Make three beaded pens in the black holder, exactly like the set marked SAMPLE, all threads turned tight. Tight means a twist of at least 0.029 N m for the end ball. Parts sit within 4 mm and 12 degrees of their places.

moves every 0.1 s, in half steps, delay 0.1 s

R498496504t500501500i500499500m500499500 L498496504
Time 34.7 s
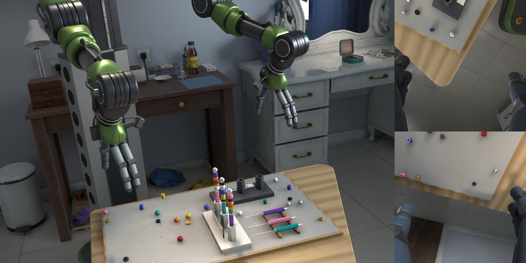C521 R441609477500600500560500420126t500425646i512574647m488574647e410523534 L549609557500600500440500580126t500575645i512426647m488426647e507523606

R506498503499492494500t500509500i500491500m500491500 L497502506499500498500
R523500500497478483500t500512500i500488500m500488500 L495508512496500498500
R538502498494462471500t500511500i500489500m500489500 L495518519495498496500
R550500498494448462500t500510499i500490499m500490499 L492526526491498493500
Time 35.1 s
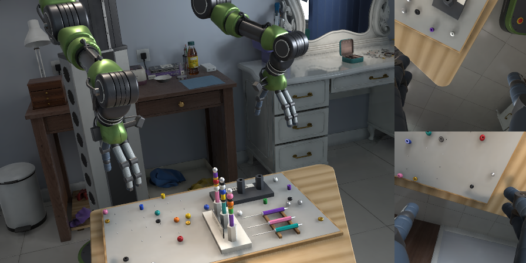C521 R444610477507600499566495425108t500436646i512562647m488562647e409525535 L549610557501600499440501580126t500575645i512426647m488426647e506526607

R557496501492438458500t500511500i500489500m500489500 L490532534490496492500
R559492505491430457500t500511500i500489500m500489500 L487534540488496491500
R558488508489422458500t500512500i500488500m500488500 L486528536490496492500
R554484512487416459500t500511500i500489500m500489500 L489516525
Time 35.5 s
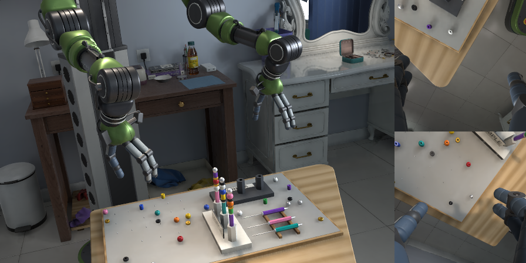C521 R454609477529596502585476453083t500449646i512549647m488549647e408529539 L547616562505600494439508579126t500575645i512426647m488426647e501535616

R542486512488428468500t500511500i500489500m500489500 L494506513
R527490510492454479500t500511500i500488500m500488500 L497502506499500498500
Rt500512500i500488500m500488500
R504496502497492495500t500512500i500488500m500488500
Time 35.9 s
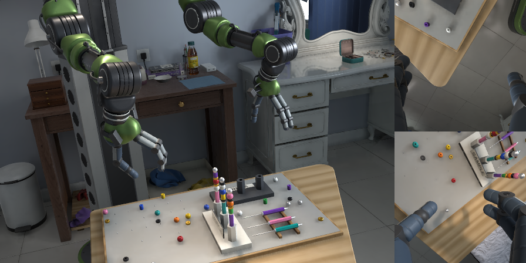C521 R459607478540591508590462481055t500463646i512535647m488535647e407532543 L547617564507600493438510578126t500575645i512426647m488426647e499537618

R499498503t500512500i500488500m500488500
Rt500513500i500487500m500487500
R498498504500500500500t500503499i500498499m500498499
Rt500511497i500492498m500492498
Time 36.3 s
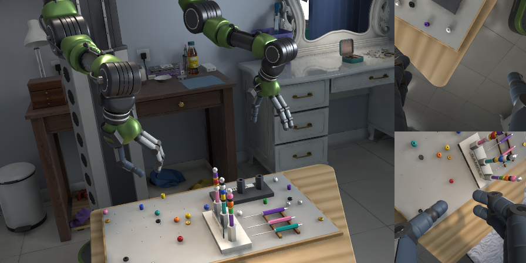C521 R460607478541591507590460483029t500476646i512523647m488523647e406533543 L547617564507600493439510578126t500575645i512426647m488426647e499537618

Rt500505500i500495500m500495500
Rt500509497i500492498m500492498
Rt500519492i500484495m500484495
R498496501t500503499i500498499m500498499
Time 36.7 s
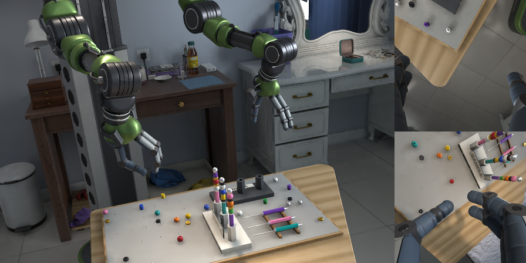C521 R460607478541591508590461483009t500487642i512514644m488514644e407533543 L547617564507600493439510578126t500575645i512426647m488426647e499537618

R498494504t500509497i500493498m500493498
Rt500489505i500507503m500507503
Ri500506503m500506503
Rt500490504
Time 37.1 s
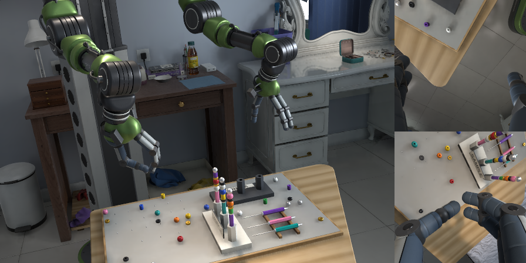C521 R459607478541591508590461483012t500486644i512515645m488515645e406533543 L547617564507600493439510578126t500575645i512426647m488426647e499537618

hold
hold
R504496507497484495500 L497504499494502494500
R511490510493466488500 L496512498487502489500
R515486514488448484500 L494518494480502482500
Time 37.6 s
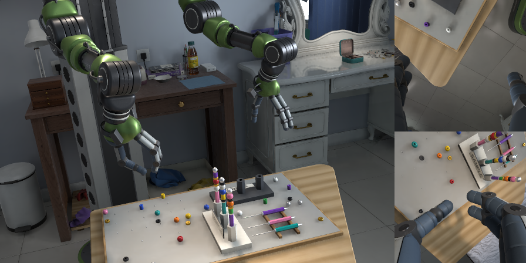C521 R460607479542590509590460486018t500482645i512517647m488517647e406534544 L547617563508599491439511578126t500575645i512426647m488426647e498538619

R517482518484436481500 L492520495473502479500
R515480521483426482500 L490516494468504473500
R512480523479418484500 L485512497463504469500
R504480523476410486500 L473502509464504470500
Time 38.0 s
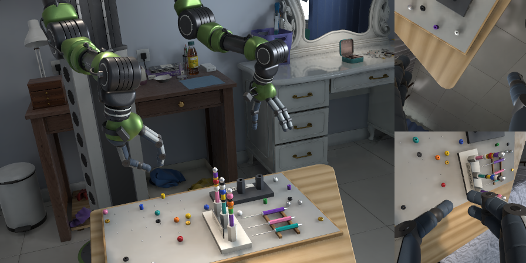C521 R463604481546587517585452519018t500482645i512517647m488517647e405537548 L546620562519596478442529576126t500575645i512426647m488426647e490545628

R496478521472406491500 L457492525468504473500
R488478519469404495500 L441482546473504479500
R483476515467404499500 L427472562478504483500
R477476509463404504500 L420464573482504485500
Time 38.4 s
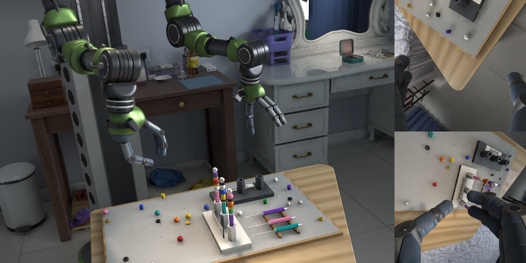C521 R463601484539588526562454564018t500482645i512517647m488517647e402541554 L540619565531587462449549571126t500575645i512426647m488426647e476553644

R472476503461406509500 L419456578483504487500
R467474496459410513500 L421448579486504488500
R466472490459414517500 L425444577487504489500
R466470485458422520500 L429440572488504491500
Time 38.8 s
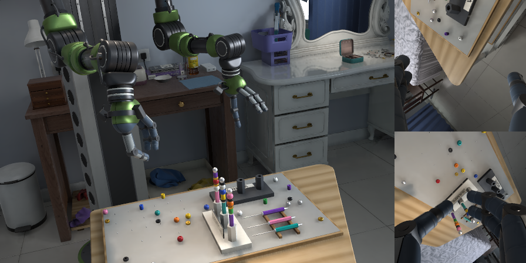C521 R458598485523595523523472593019t500482645i512517647m488517647e399545559 L528612577536581454455559567126t500575645i512426647m488426647e462556661

R468468482459428522500 L436442565489504493500
R471468482464438521500 L446446555491502493500
R475468482467446519500 L456454544492502495500
R481476488476464514500 L472468531
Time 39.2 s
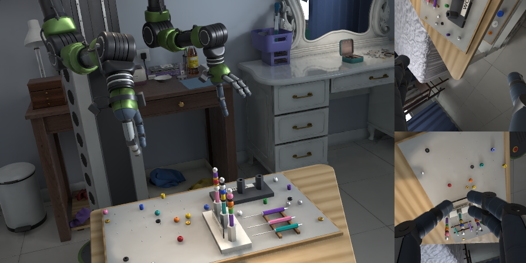C521 R453593481505600508488493599019t500482645i512517647m488517647e397548564 L519603586538577448458564564126t500575645i512426647m488426647e452554674

hold
R494494497
hold
hold
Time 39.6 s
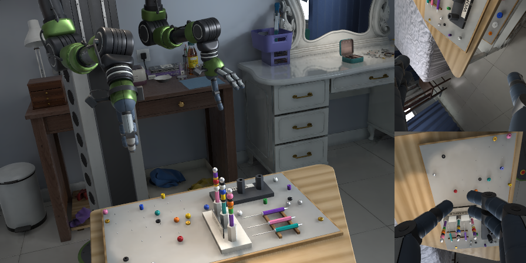C521 R451591480500600500476500597019t500482645i512517647m488517647e396548565 L516600589539576447459565564126t500575645i512426647m488426647e450554676

hold
R499498503
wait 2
L498498504
hold
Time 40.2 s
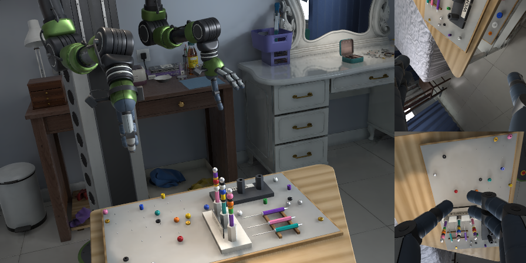C521 R451591480500600500476500597019t500482645i512517647m488517647e396548565 L516600589538576447459565564126t500575645i512426647m488426647e450554677

hold
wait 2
B502505500
L498500501 B506514500
B510524499
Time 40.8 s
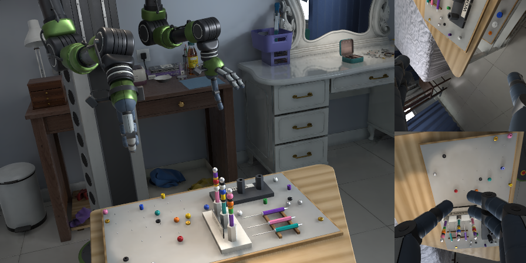C521 R452591480501600500476500597019t500482645i512517647m488517647e398548566 L518600590539575447459565564126t500575645i512426647m488426647e453554677

L509504504500500500500 B514533499
B518542500
B521550500
L502500503 B523556499
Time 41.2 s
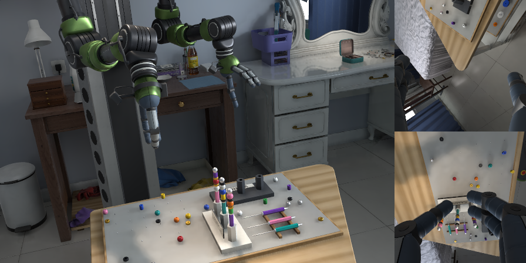C521 R468591484500600500476500597019t500482645i512517647m488517647e410548569 L533600593539576447459565564126t500575645i512426647m488426647e464554680

B525561499
B527563499
B527564499
B527564499
